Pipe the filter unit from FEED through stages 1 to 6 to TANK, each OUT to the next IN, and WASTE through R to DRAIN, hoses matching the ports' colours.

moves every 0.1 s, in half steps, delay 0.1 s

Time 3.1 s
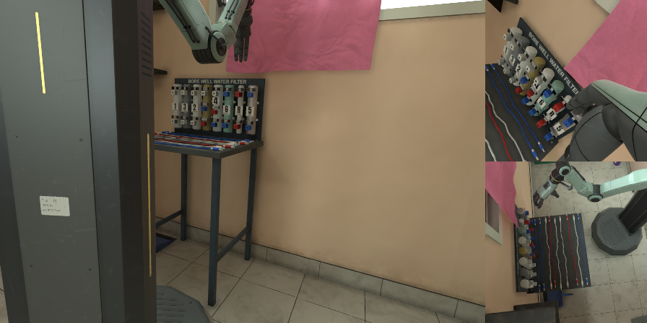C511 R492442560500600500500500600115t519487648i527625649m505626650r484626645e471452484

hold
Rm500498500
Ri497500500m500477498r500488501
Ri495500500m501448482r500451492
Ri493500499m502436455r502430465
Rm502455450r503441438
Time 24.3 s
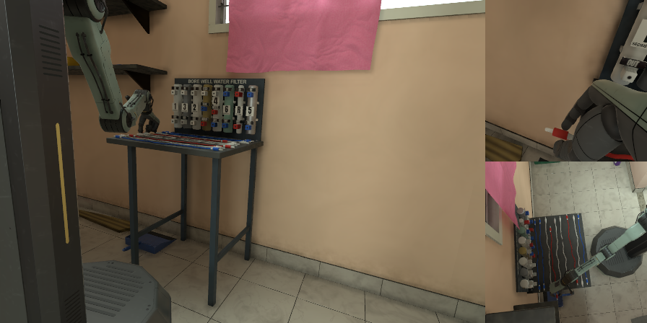C511 R360542623460590518540500591009t519536649i521576650m508553589r487549580e380518501

Rt500505500i501495500
Rt500504500i501495500
Rt500504500i501495500
Rt500501500i500499500
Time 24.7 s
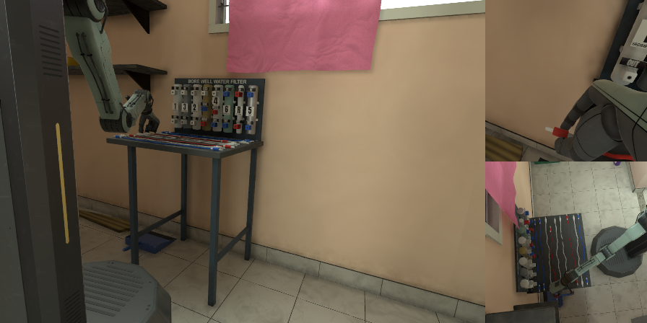C511 R360542623460590518540500592002t519541649i522571651m508553589r487549580e380518501

Rt501507497i501493497m500500499r500500498
Rt502514495i502486495m500500496r500500496
Rt502519493i503482493
Rt502517494m500500496r500500496
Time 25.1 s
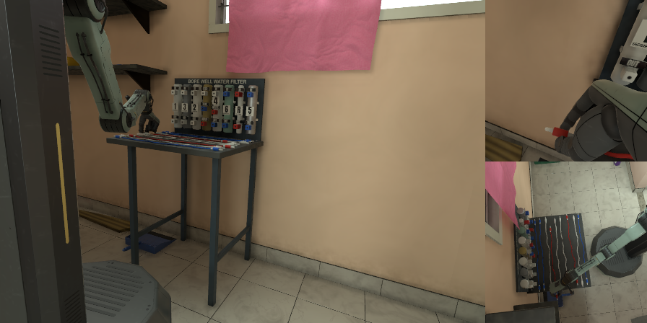C511 R360542623460590518540500592000t520543648i522569650m508553587r487549577e380518501

Rt502517494m500500496r500500497
Rm500500496r500500497
Rm500500496r500501497
hold
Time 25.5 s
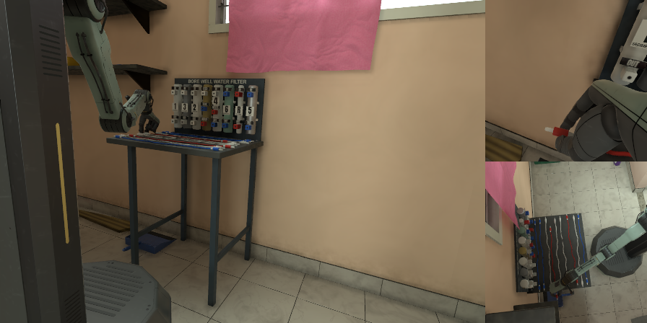C511 R360542623460590518540500592000t519544648i522569650m508553582r487549573e380518501

Rm500500496r500501497
R500492500
R500478500m500500497r500501497
R510462497498504501500m500501498
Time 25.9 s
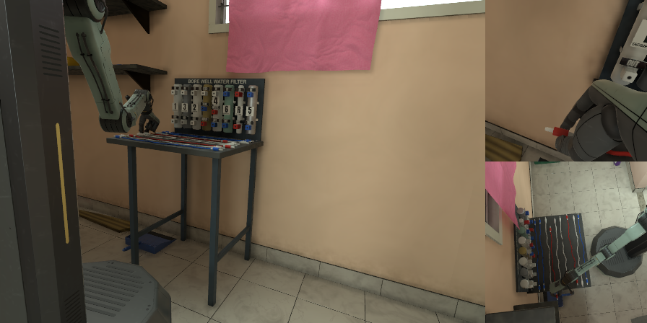C511 R360541623460590518540500592000t519544648i522569650m508553578r487550570e380517501

R527448491496514500500
R550448483493528500500
R576464472490542499500
R591478466490550499500
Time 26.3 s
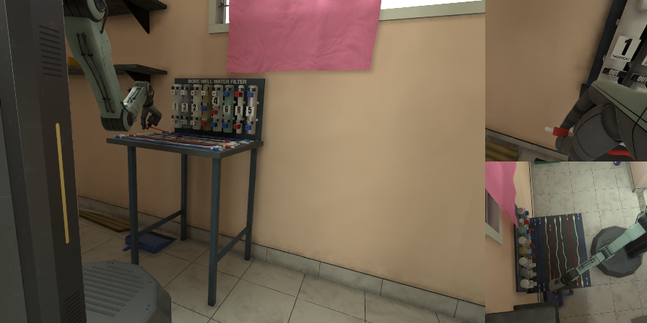C511 R368531620463590520554503584000t519544648i522569650m508554576r487551568e381517502

R596484466492554498500
R594486467495556499500
R589486467497556499500
R587486466499556498500
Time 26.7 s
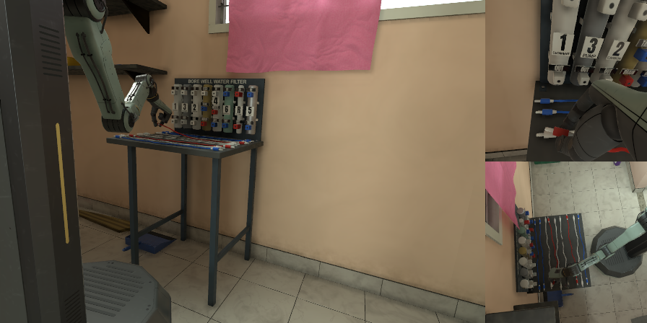C511 R389527613473591530583507556000t519544648i522569650m508554576r487551568e383518501

R587486466501556497500
R585486467502556496500
R582488469506556494500
R580488470509556495500
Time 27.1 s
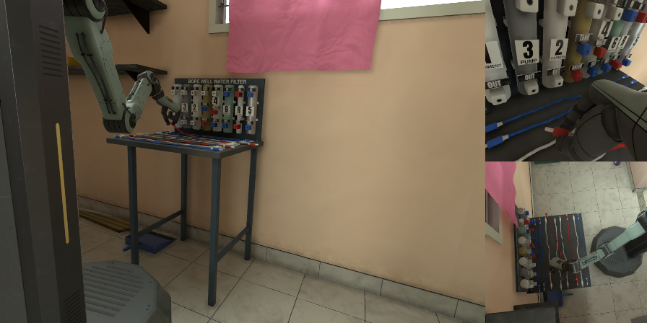C511 R408524606488591540598505518000t519544648i522569650m508554576r487551568e385518501

R580488470510556494500
R581490476512556493500
R581494484514554492500
R574502504511544491500
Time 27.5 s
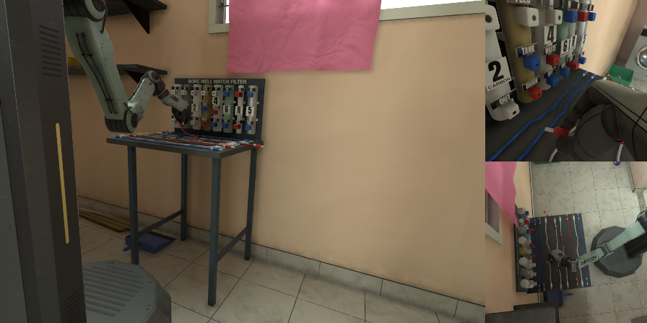C511 R426521600510587549597502477000t519544648i522569650m508554576r487551568e387517502

R558512533506528494500
R542514549503514498500
R528510549
R516504532
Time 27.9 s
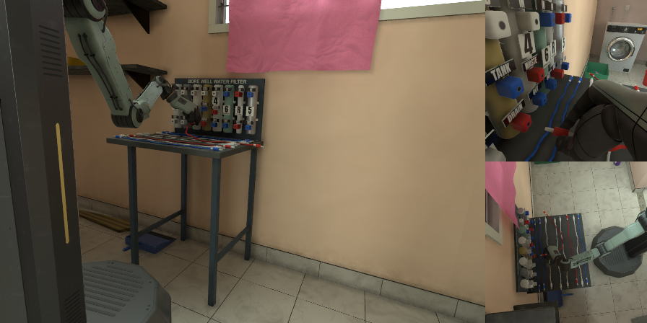C511 R438524608522584550591500459000t519544648i522569650m508554576r487551568e390511510

R505500513
hold
Rt504516495r500501499
hold
